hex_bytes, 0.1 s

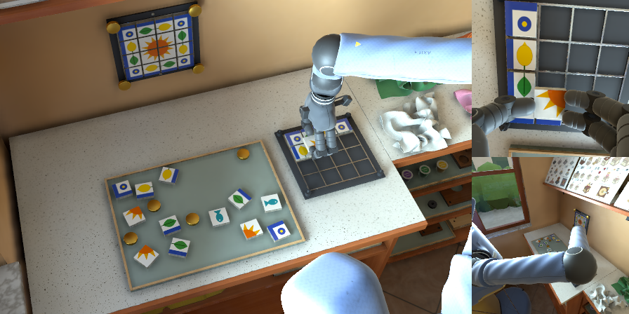R 225 1313 1001, -1 100 0, 32 0 -95, 36, tips 0 -31 159, 15 27 160, -15 27 160. Base. Camera 1358, 1 81 59, 100 -1 0

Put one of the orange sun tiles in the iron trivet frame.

832803816800800800DCB800800800800800800800800800800800800
